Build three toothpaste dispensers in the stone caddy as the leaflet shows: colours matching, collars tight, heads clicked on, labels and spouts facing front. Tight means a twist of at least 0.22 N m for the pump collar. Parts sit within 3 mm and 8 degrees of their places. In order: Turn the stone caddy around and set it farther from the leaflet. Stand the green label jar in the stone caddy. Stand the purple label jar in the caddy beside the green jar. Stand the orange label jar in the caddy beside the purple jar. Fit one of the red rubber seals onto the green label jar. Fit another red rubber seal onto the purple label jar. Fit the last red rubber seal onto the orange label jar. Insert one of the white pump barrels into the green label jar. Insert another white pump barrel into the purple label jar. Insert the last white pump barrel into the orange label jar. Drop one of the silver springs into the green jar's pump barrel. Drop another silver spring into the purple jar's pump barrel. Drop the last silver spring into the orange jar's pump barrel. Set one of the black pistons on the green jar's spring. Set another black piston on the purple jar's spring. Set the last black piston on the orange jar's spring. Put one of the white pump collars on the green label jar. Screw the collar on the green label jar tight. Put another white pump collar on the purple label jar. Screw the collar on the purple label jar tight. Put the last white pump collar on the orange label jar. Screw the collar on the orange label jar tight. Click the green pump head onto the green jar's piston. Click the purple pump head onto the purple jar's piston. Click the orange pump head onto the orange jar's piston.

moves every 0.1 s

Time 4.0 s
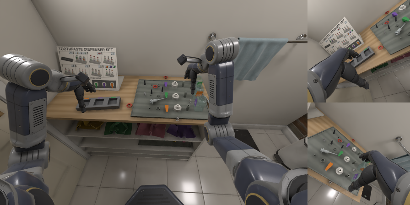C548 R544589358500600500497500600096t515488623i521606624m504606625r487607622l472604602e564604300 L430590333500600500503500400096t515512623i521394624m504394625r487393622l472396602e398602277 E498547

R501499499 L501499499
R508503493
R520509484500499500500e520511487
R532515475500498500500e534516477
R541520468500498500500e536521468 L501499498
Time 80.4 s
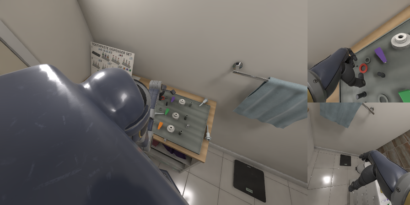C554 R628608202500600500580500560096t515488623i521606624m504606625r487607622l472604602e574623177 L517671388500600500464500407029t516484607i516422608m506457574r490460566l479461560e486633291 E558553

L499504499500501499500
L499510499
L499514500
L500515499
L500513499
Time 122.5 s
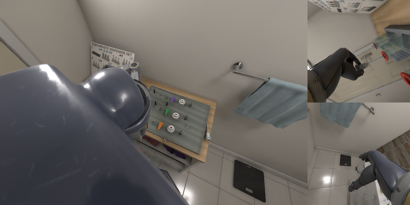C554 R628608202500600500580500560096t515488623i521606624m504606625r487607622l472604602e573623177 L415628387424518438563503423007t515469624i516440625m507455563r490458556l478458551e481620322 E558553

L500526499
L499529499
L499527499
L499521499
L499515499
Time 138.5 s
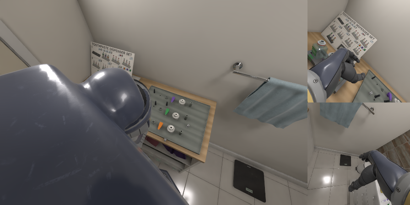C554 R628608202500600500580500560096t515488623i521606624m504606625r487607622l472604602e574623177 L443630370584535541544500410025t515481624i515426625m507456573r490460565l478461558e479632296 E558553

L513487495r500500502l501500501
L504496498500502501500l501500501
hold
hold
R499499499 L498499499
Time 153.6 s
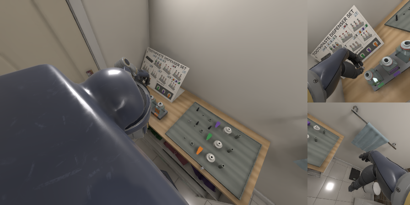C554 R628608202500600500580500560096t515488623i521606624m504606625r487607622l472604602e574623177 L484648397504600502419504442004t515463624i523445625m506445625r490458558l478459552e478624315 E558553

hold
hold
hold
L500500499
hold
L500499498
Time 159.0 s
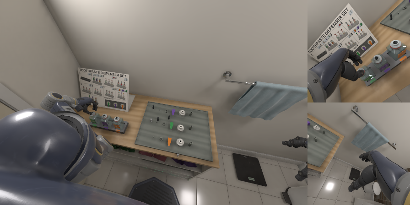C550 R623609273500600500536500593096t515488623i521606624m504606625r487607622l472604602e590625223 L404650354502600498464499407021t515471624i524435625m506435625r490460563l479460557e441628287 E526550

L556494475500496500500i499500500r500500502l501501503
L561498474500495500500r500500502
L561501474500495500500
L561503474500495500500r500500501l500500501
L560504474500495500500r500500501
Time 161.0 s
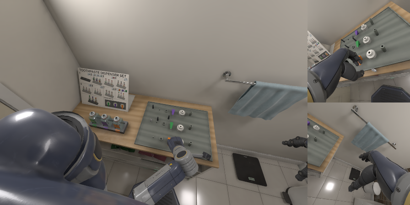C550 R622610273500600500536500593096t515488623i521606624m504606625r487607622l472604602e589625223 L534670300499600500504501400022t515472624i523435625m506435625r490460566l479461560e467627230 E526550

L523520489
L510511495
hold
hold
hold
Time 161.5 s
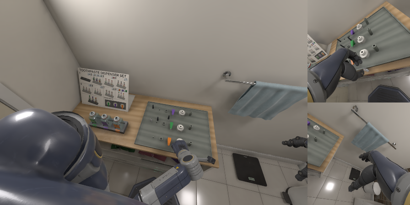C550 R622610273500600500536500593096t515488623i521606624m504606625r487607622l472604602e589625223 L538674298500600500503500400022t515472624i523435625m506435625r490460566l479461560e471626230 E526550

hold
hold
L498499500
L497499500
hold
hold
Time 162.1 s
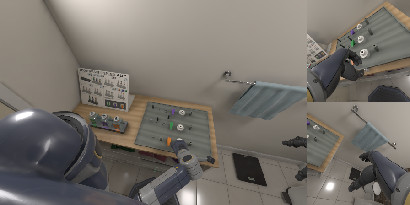C550 R622610273500600500536500593096t515488623i521606624m504606625r487607622l472604602e589625223 L538674298500600500503500400022t515472624i523435625m506435625r490460566l479461560e471627230 E526550

hold
L499500499500512500500
L498499499499526500500
L497498500499536500500
L499497500500541499500
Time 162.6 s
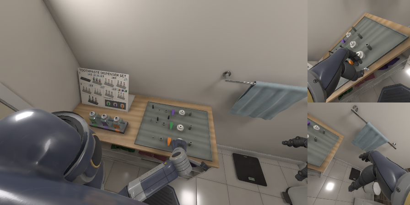C550 R622610273500600500536500593096t515488623i521606624m504606625r487607622l472604602e589625223 L537674298499600500462499408022t515472624i523435625m506435625r490460566l479461560e459631237 E526550

L500496500500543499500
L499497499500544500500
L499498500500544500500
L498498500500544500500
L498499500500545499500
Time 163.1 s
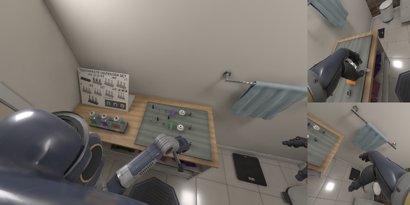C550 R623610273500600500536500593096t515488623i521606624m504606625r487607622l472604602e589625223 L537672298500600501406500467022t515472624i523435625m506435625r490460566l479461560e451633244 E526550

L498500500499545499500
L498501499499544500500
L498502499499544500500
L498503499499544500500
L497503498499543501500
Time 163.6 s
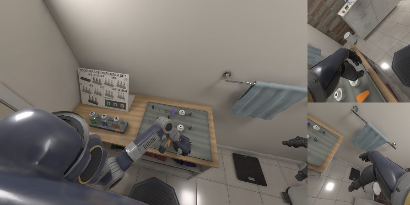C550 R623610273500600500536500593096t515488623i521606624m504606625r487607622l472604602e589625223 L538673298501600500412501548022t515472624i523435625m506435625r490460566l479461560e456635266 E526550

L497502499500536501500e507494546
L497502500500527500500
L497502500499515500500
hold
hold
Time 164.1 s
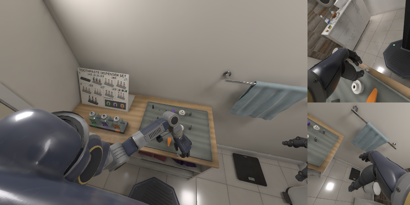C550 R622610272500600500536500593096t515488623i521606624m504606625r487607622l472604602e589625223 L537674298501600499434501575022t515472624i523435625m506435625r490460566l479461560e458633281 E526550

hold
L498511499501499501500
L498521499
L499521499
L499517499
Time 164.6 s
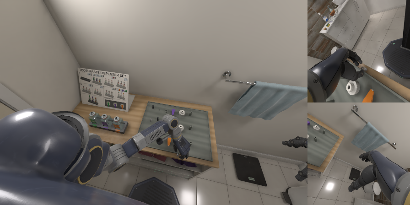C550 R622610273500600500536500593096t515488623i521606624m504606625r487607622l472604602e589625223 L537682298499600500433500574022t515472624i523435625m506435625r490460566l479461560e458633280 E526550

L499513499
L499509499
L499504500
L499501500
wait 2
Lt500495500i500505500m500505500
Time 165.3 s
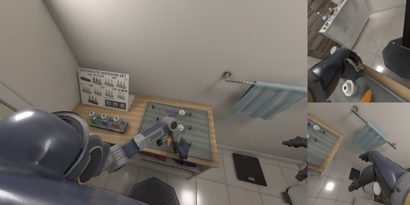C550 R622610273500600500536500593096t515488623i521606624m504606625r487607622l472604602e589625223 L537685298499600500433500574022t515472624i523435625m506435625r490460566l479461560e458633279 E526550

hold
Lt500495500i500505500m500505500
Lt500496500i500505500m500505500
Lt500496500i500505500m500505500
Lt500496500i500506500m500505500
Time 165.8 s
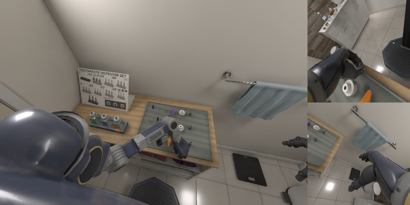C550 R622610273500600500536500593096t515488623i521606624m504606625r487607622l472604602e589625223 L537685298500600500433500574007t515465625i524443626m506443626r490460566l479461560e458633279 E526550

Lt499500500i500506500m500501500
Lt500497499i500502499m500502499
Lt500492497i499502498m500503498r500500498l500500498
Lt501491497r500500497
Lt501494498r500500497l501500497
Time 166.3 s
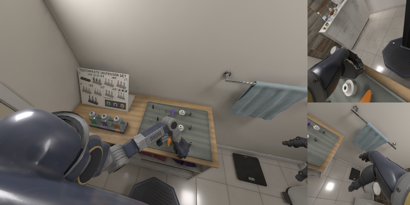C550 R622610273500600500536500593096t515488623i521606624m504606625r487607622l472604602e589625223 L537685298500600500433500574004t515463624i524445625m506444625r490460564l478461558e458633279 E526550

Lr500500497
Lt500496499r500500497l501499498
Lt500495499l500499498
hold
L494493501500498500500r500499499l500500499
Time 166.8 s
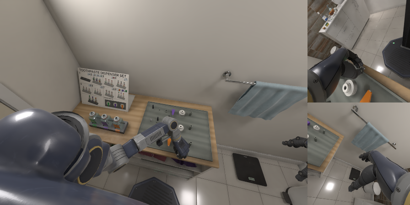C550 R622610273500600500536500593096t515488623i521606624m504606625r487607622l472604602e589625223 L537685298499600500433500574004t516464624i524444625m506444625r490460561l479460555e458633279 E526550

L487481505500496500500r500499499l500500499
L475473512500492500500r500499499
L460472519500487500500t500494498r500499499
L451473523499484499500t500493498i499504499r500499499l500499499
L448475524499482500500m500504499r500499498
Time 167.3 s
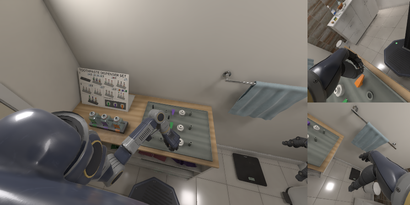C550 R622610273500600500536500593096t515488623i521606624m504606625r487607622l472604602e589625223 L521672306501600500420501560004t516463624i524444625m506444625r490458559l478459554e455635267 E526550

L447477526500480500500
L446478526500478500500l501500499
L445480526499477501500
L446481526499476500500
L445481526500476500500
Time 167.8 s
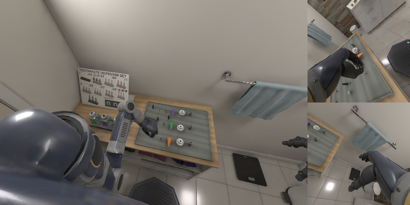C550 R623610273500600500536500593096t515488623i521606624m504606625r487607622l472604602e589625223 L492660321502600500402502522004t516463624i523445625m507445626r490458558l479459552e456635260 E526550

L445481527500476500500
L445482527500476500500
L445483526500476500500
L445484526500477500500
L445485526500478500500
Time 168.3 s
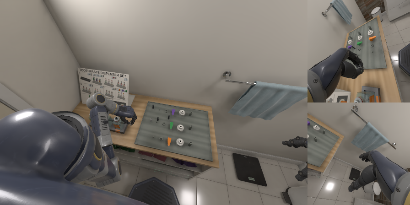C550 R623609273500600500536500593096t515488623i521606624m504606625r487607622l472604602e589625223 L462650336503600501403503476004t516464624i523445625m507445626r490458558l479459552e453635269 E526550

L445487527500479500500e480495523
L445488527500481500500
L445491526501482500500
L446495526501484500500
L453502522500489500500
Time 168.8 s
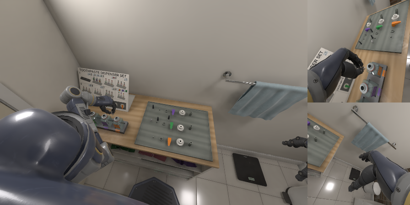C550 R623609273500600500536500593096t515488623i521606624m504606625r487607622l472604602e589625223 L432645351504600502418504443004t516463624i523445625m507445626r490458558l479459552e442630282 E526550

L466510515500495501500
L480512509
L493506503501500501500
hold
L501499498
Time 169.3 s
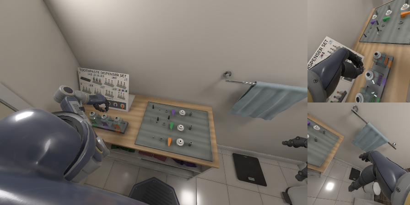C550 R623609273500600500536500593096t515488623i521606624m504606625r487607622l472604602e589625223 L422649356503600502421504439004t516464624i523445625m507445626r490458558l479459552e438628286 E526550

hold
hold
hold
L501500499
hold
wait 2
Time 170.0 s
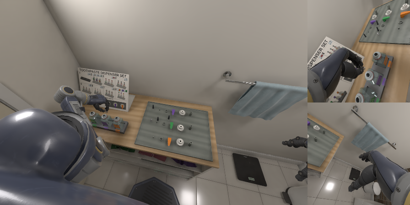C550 R623609273500600500536500593096t515488623i521606624m504606625r487607622l472604602e589625223 L422649356503600502421504439004t516463624i523445625m507445626r490458558l479459552e438628286 E526550

L491501490502500501500
L484503483503500502500
L488504487
L496504495
L500505499t499493498i500503499m499504497
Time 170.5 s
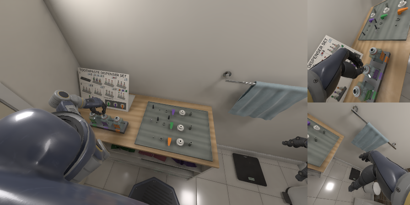C550 R623609273500600500536500593096t515488623i521606624m504606625r487607622l472604602e590625223 L417651352501600505421504439004t516463624i523445625m507445626r490458558l479459552e438629283 E526550

L500505500
L500503500
hold
hold
hold
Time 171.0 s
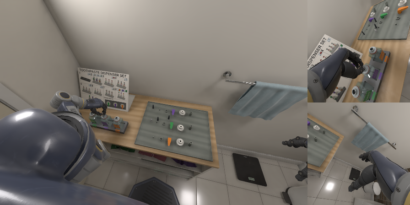C550 R623609273500600500536500593096t515488623i521606624m504606625r487607622l472604602e589625223 L417652352501600505420504440003t515463624i524445625m506445625r490458558l479459552e438629282 E526550

hold
L500503499
L500507499
L500508499
L500507499
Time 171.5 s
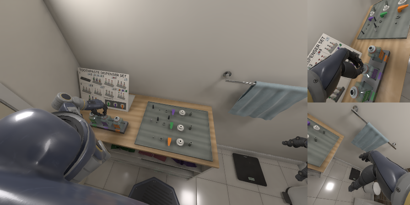C550 R623609273500600500536500593096t515488623i521606624m504606625r487607622l472604602e589625223 L417655352501600505421504439003t515463624i524445625m506445625r490458558l479459552e439630282 E526550

hold
hold
hold
L499500499500499500500t500497499i500501499m500502499
Lt500499500i500501500m500501500
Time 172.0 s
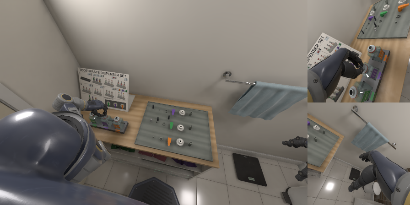C550 R623609273500600500536500593096t515488623i521606624m504606625r487607622l472604602e589625223 L417656352501600505421504439004t515464624i524445625m506444625r490458558l479459552e439630282 E526550

Lt500502500i500498500m500499500
L500499499t500503500i500497500m500497500
Lt500504500i500496500m500496500
L502497499t500507500i500491500m500492500r500500502l500501502
L509487499500499500500t500505500r500500503l500500503
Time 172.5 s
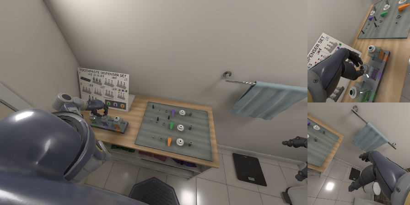C550 R623609273500600500536500593096t515488623i521606624m504606625r487607622l472604602e589625223 L418655352501600505421504439018t515470625i524437625m506438625r490458559l479459554e439630281 E526550

L520478500500498500500r500500504l500501503
L540483503500495500500r500502506l500500503
L557493505499492500500r500502504
L564501504498491500500r500501503l500500502
L565505505499490500500
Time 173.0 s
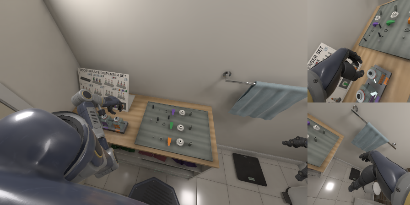C550 R623610273500600500536500593096t515488623i521606624m504606625r487607622l472604602e589625223 L445650354500600503430502429022t515472624i524434625m506435625r490460565l478460558e449633275 E526550

L564509505499489500500m501500500
L563512505499488499500r500500501l500501501
L562515505500488499500
L561518505500489500500
L559524505499490500500l501500501
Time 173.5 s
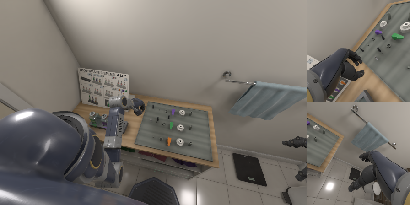C550 R623609273500600500536500593096t515488623i521606624m504606625r487607622l472604602e589625223 L480658357500600501447500415022t515472624i524434625m507435625r490460566l478461559e456635265 E526550

L554528504499492499500
L538530503500495499500
L522529502501497500500
L509518501
hold
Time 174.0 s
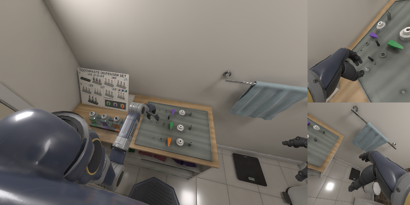C550 R622610273500600500536500593096t515488623i521606624m504606625r487607622l472604602e589625223 L495671358500600500453500412022t515472624i524434625m507435625r490460566l479461559e456635264 E526550

hold
L499500499
L499502500
L498511501
L497520502
L497522501
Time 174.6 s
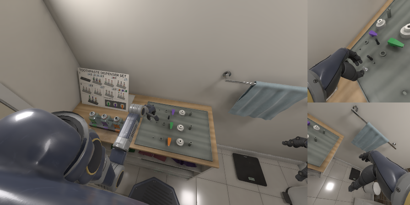C550 R622610273500600500536500593096t515488623i521606624m504606625r487607622l472604602e589625223 L495676359500600500453500412022t515472624i524434625m507435625r490460566l479461559e456635264 E526550

L498518500
L499513499
L499509499
L499505499
hold
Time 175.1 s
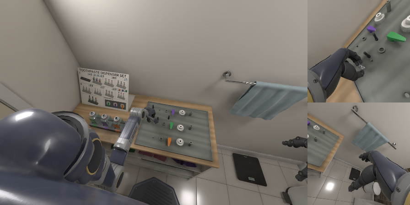C550 R622610273500600500536500593096t515488623i521606624m504606625r487607622l472604602e589625223 L495683359500600500453500412022t515472624i524434625m507435625r490460566l479461559e456635263 E526550

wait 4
L499499500
hold
hold
hold
Lt500495500i499505500m500504500
hold
Lt500495500i500505500m500505500
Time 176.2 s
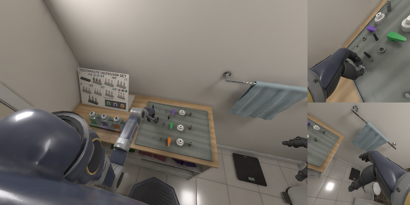C550 R622610273500600500536500593096t515488623i521606624m504606625r487607622l472604602e589625223 L494683359500600500453500412014t515468625i523439625m507439625r490460566l479461559e456635263 E526550

Lt500495500i500505500m500505500
Lt500495500i500505500m500505500
Lt500495500i500505500m500505500
Lt499500500i500501500m500505500
Lt500497499i500502499m500501500
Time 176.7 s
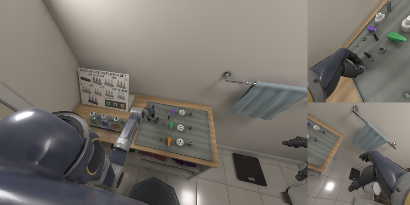C550 R622610273500600500536500593096t515488623i521606624m504606625r487607622l472604602e589625223 L494683359500600500453500412006t515465625i524443626m507445626r490460566l479461559e456635263 E526550

Lt501492497i499504498m499501498r500500498l500500499
Lt501492498i499503499m499500499r500500497l500500497
Li499503499m500502499
Lt501495499i499504499r500500497l500500498
Lm500503499r500500497l500499498
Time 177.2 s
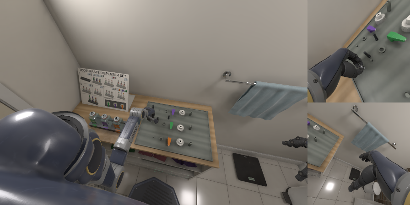C550 R622610273500600500536500593096t515488623i521606624m504606625r487607622l472604602e589625223 L494683359500600500453500412004t515463625i524443626m507444625r491460562l479460556e456635263 E526550

hold
hold
L494486498500501500500t501494498r499499498l500500499
L487472497500503500500
L474466496500507499500l500500499
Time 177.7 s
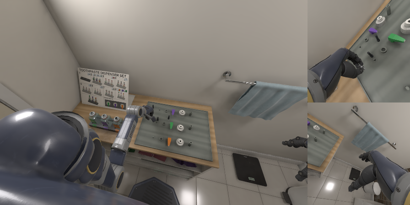C550 R622610273500600500536500593096t515488623i521606624m504606625r487607622l472604602e589625223 L491675358500600500450500414004t515463624i524443626m506445625r490459560l478460554e456635263 E526550

L461465493500511499500t501493498r500499499
L454465492501513499500t501492498i499505499r500499499l501499499
L452467492501513499500m500503499r500499498
L450469492500514499500i499505498l500500499
L449470491500514499500l500500499e487498522
